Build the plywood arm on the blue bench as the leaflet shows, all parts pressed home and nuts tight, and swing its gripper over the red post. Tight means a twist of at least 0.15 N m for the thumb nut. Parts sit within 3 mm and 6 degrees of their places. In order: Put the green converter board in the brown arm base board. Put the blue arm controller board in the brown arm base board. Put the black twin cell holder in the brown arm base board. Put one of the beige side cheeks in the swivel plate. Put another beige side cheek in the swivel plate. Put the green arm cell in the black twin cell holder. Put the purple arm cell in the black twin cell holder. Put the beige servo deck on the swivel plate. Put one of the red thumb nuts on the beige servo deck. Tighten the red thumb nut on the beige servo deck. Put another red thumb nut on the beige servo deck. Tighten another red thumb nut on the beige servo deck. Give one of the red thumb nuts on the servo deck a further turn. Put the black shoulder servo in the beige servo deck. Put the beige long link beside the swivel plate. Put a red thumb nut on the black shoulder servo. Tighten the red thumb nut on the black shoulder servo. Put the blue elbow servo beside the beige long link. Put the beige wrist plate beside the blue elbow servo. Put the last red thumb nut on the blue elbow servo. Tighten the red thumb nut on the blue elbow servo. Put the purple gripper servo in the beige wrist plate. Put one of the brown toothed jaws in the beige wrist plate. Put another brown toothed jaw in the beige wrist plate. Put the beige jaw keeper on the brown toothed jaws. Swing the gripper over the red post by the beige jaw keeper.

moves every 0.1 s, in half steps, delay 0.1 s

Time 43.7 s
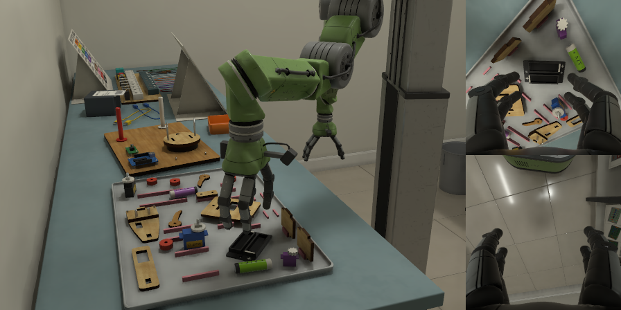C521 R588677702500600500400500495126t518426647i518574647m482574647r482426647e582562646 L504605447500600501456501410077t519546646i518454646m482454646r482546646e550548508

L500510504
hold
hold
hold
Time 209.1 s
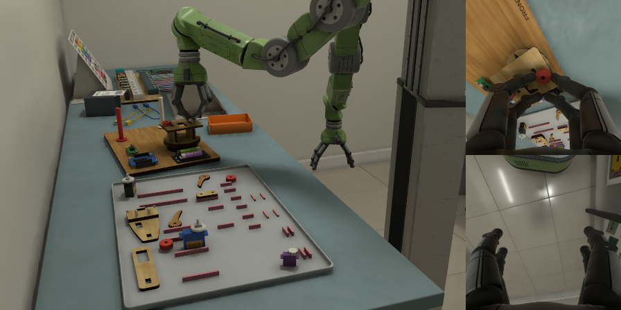C521 R593677680500600500400500495126t518426647i518574647m482574647r482426647e586564622 L469595581499599489599499484019t519517646i518482646m482491643r482509644e533549546

hold
hold
hold
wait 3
L503498497
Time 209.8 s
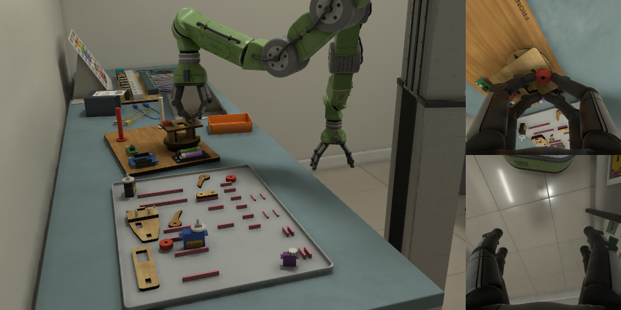C521 R593677680500600500400500495126t518426647i518574647m482574647r482426647e586564622 L469595581499599489599500484019t519517646i518482646m482491643r482509644e533549546

hold
L502498496
hold
hold
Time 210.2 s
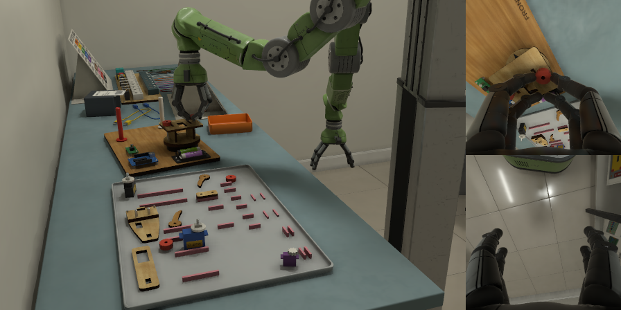C521 R593677680500600500400500495126t518426647i518574647m482574647r482426647e586564622 L469595581499599489599500484019t519517646i518482646m482491643r482509644e533549546

L503502499
L503504499
L502504496
Li500510497m500501500r500499500
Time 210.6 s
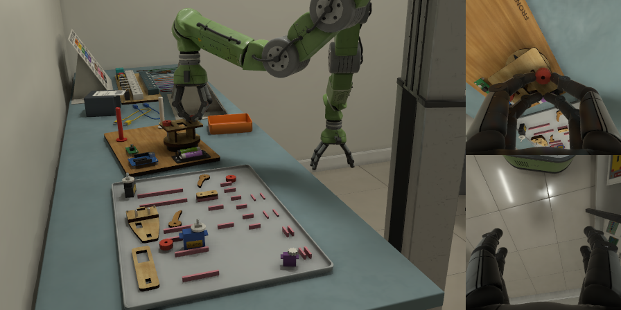C521 R593677680500600500400500495126t518426647i518574647m482574647r482426647e586564622 L469596581499599489599500484019t519517646i518482646m482491643r482509644e533549546

hold
Lt500493498i500512496m500503499r500497499
Lt500492497i500514495m500504498r500496498
Lt500490496i500515494m500506497r500494497
Lt500489496i500517493m500506497r500493497
Lt500488495i500519492m500508496r500492496
L502500496500504500500m500507497
L499500497500524500500
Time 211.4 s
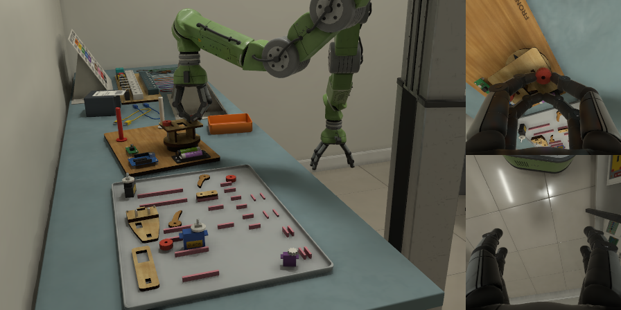C521 R593678680500600500400500495126t518426647i518574647m482574647r482426647e586564622 L469596581499599490599500484018t519517646i518483646m482494642r482506642e533549546

L496500500500550500500
L492500503500580500500
L489500504500604500500
L490500509500618500500
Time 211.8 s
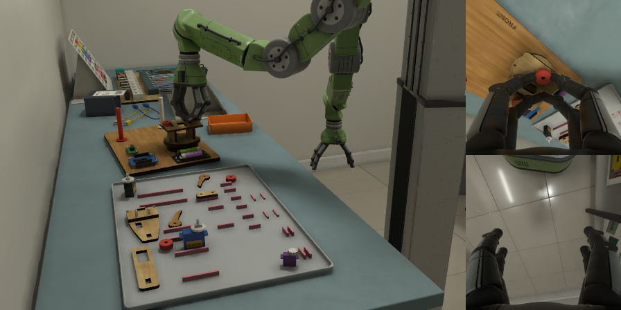C521 R593677680500600500400500495126t518426647i518574647m482574647r482426647e586564622 L467596582495599491583499444018t519516646i518483646m482494642r482506642e533549546

L492500512500620500500
L496500514500620500500
L501500513500620500500
L504500515500620500500
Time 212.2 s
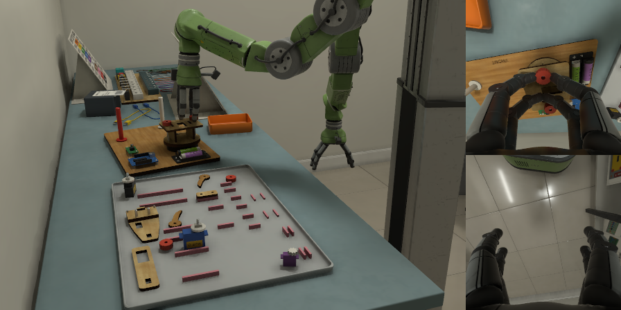C521 R593678680500600500400500495126t518426647i518574647m482574647r482426647e586564622 L465596585490599498510499400018t519516646i518483646m482494642r482506642e534550545

L507500514500620500500
L510500513500620500500
L513500510500620500500
L516500507501620498500
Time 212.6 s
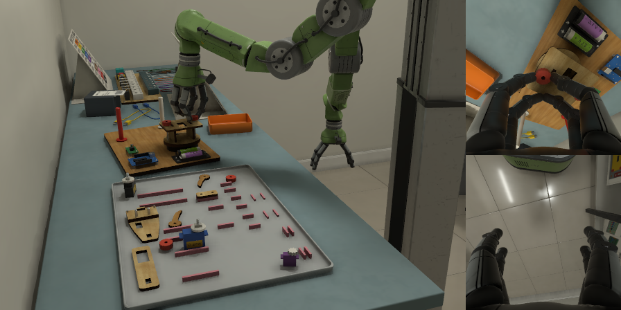C521 R593677680500600500400500495126t518426647i518574647m482574647r482426647e586564622 L466596589492599506430499429018t519516646i518483646m482494642r482506642e535550544

L518500504501620498500
L518500499500620500500
L519500497500620500500
L518500493500620500500
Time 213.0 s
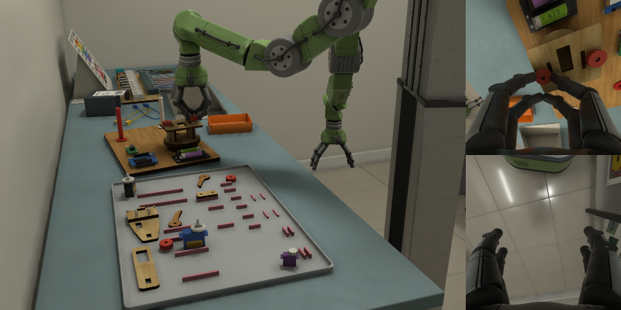C521 R593677680500600500400500495126t518426647i518574647m482574647r482426647e586564622 L470596590500600509400499509018t519516646i518483646m482494642r482506642e534548544

L516498489501618498500
L513498486501618498500
L512500483500620500500e495490502
L508500482502620501500e496494505
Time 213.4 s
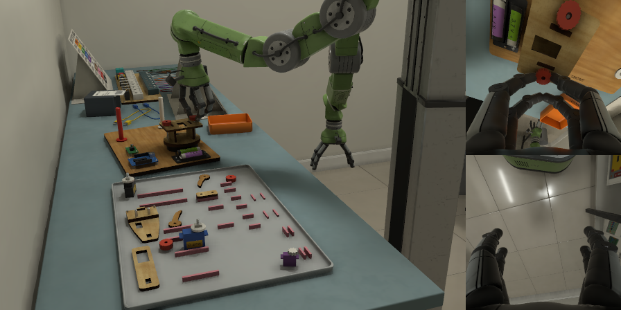C521 R593677680500600500400500495126t518426647i518574647m482574647r482426647e586564622 L473596588508600506442500582018t519516646i518483646m482494642r482506642e533545544

L505500480500620500500
L500500480500620500500
L497500481500620500500
L493500482500620500500i501519493
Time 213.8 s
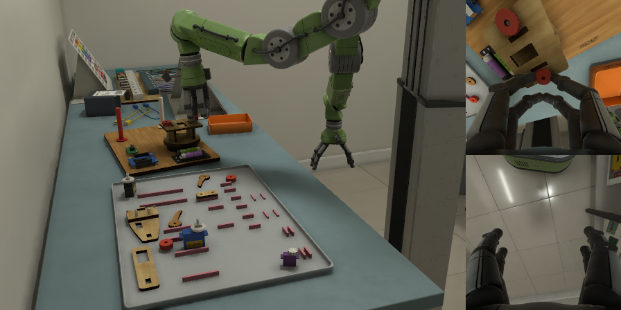C521 R593677680500600500400500495126t518426647i518574647m482574647r482426647e586564622 L474596584510600498526500596018t519517646i518483646m482494642r482506642e533543545

L491500485500612500500i501518493
L493500490500570500500i501518493
L497500497500526500500i501518493
L501498498i501518493
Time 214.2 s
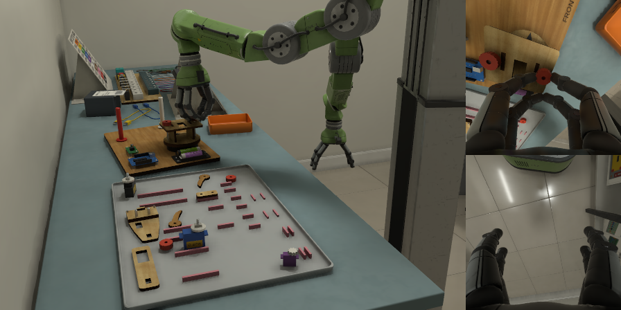C521 R593677680500600500400500495126t518426647i518574647m482574647r482426647e586564622 L472596582506600493579500562018t519517646i518483646m482494642r482506642e533541545

Li501518493
Li501518493
Lt500492498i501512496m500503499r500497499
Lt500497499i500504499m500501500r500499500
L502498496t500501500i500499500m500499500r500501500
Li500499500m500499500r500501500
L503498497500496500500t500502500i500498500m500498500r500502500
L504494500500474500500t500502500i500498500m500498500r500502500
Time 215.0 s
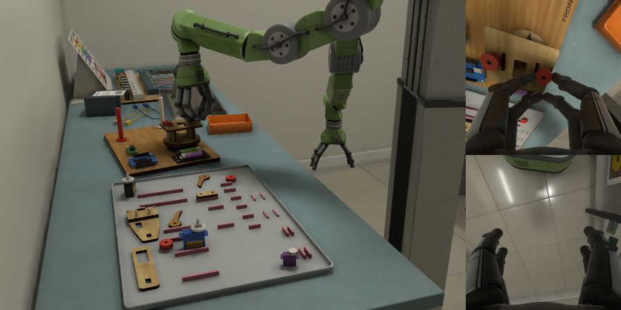C521 R593677680500600500400500495126t518426647i518574647m482574647r482426647e586564622 L472596582506600492579500562021t519519646i518481646m482492643r482507643e533540545

L505490502500450500500t500506500i500494500m500492501r500508501
L506490507500420500500m500488502r500513502
L508494512500396500500t500503500m500487503r500513503
L507498514500386500500t500501500m500490502r500510502
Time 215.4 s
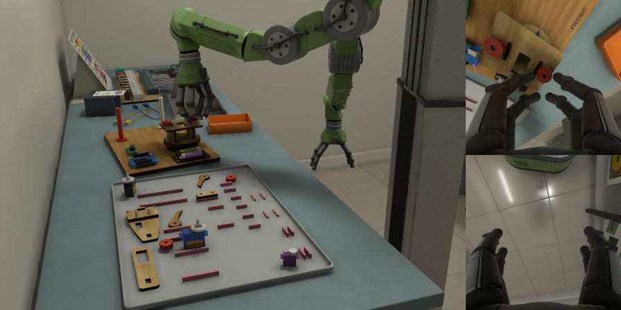C521 R593677680500600500400500495126t518426647i518574647m482574647r482426647e586564622 L473595583509599495553500585031t519524646i518477646m482486644r482514644e533541545

L503500512499384502500m500494502r500506502
L501498513499384502500m500496501
L496498514502384501500r500502501
L493500510502384501500
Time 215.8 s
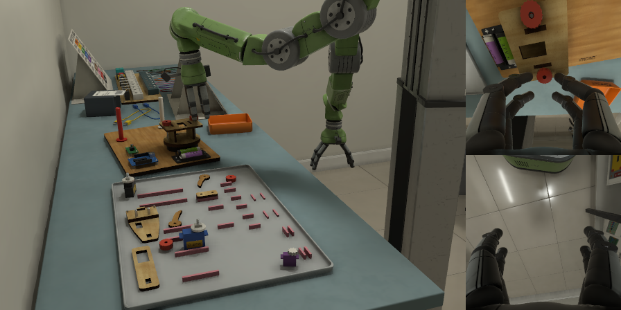C521 R593677680500600500400500495126t518426647i518574647m482574647r482426647e586564622 L474595586509600503472500596033t519525646i518475646m482476646r482524646e533544544

L491500509500384500500r500501500
L490498509500384500500
L487498505502384501500
L487498501502384501500
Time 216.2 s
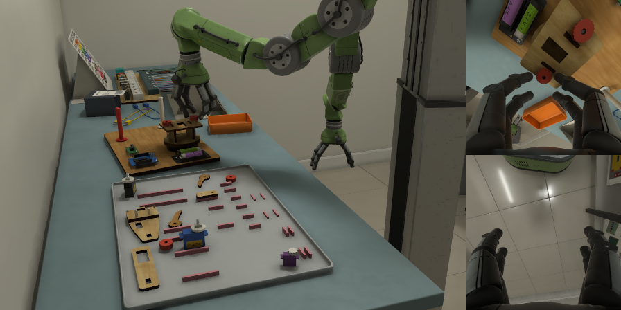C521 R593677680500600500400500495126t518426647i518574647m482574647r482426647e586564622 L471595589504600509409500542033t519525646i518475646m482475646r482525647e533548544

L486498496500384500500
L487498494500382500500
L486498492500382500500
L488498488499384502500
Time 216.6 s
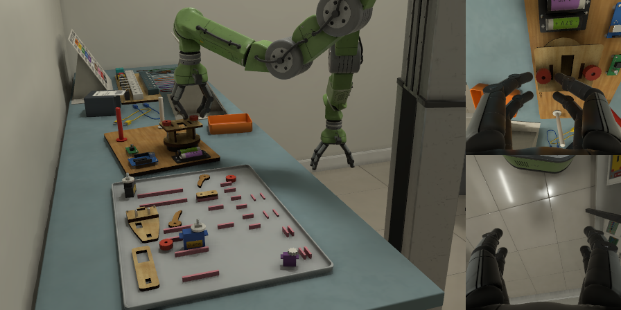C521 R593677680500600500400500495126t518426647i518574647m482574647r482426647e586564622 L468595589495600509409499459033t519525646i518475646m482475646r482525647e534549544

L491500485499384502500
L494498484500384500500
L499498482502384501500
L501498483502384501500
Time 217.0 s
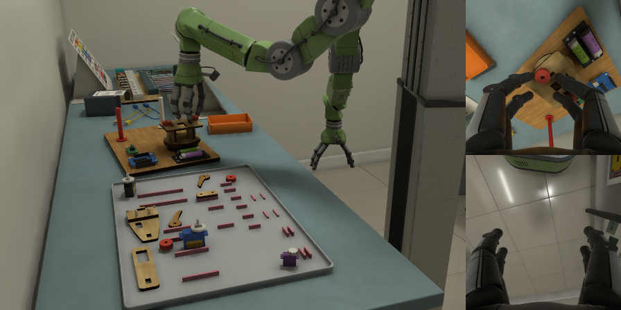C521 R593677680500600500400500495126t518426647i518574647m482574647r482426647e586564622 L465595586490599502471499404033t519525646i518475646m482475646r482525647e535550544

L506500483500384500500
L507498484500384500500
L511498485500384500500
L515500487500384500500
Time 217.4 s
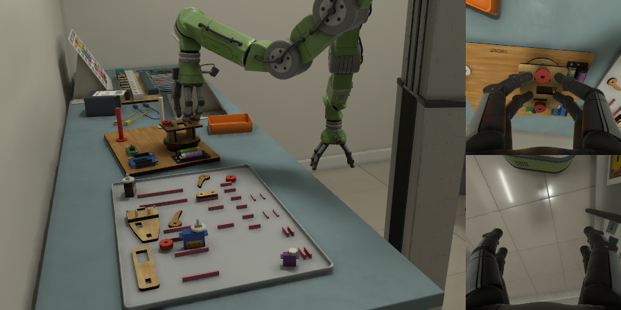C521 R593677680500600500400500495126t518426647i518574647m482574647r482426647e586564622 L466595583491599494553500415033t519525646i518475646m482475646r482525647e534550545

L516504489500384500500
L517504492500384500500
L515502496500392500500
L510502498500432500500
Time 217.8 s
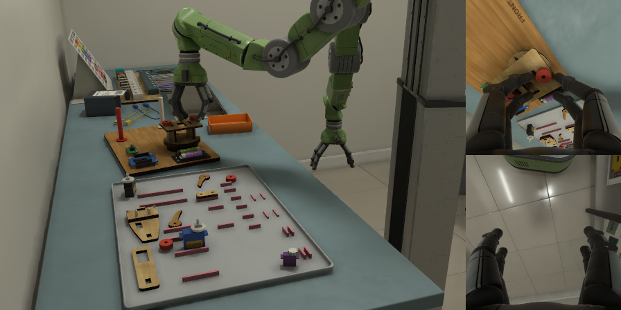C521 R593677680500600500400500495126t518426647i518574647m482574647r482426647e586564622 L469595581499599490599500484033t519525646i518475646m482475646r482525647e533549546

hold
L503500497500496500500
L503498497
hold
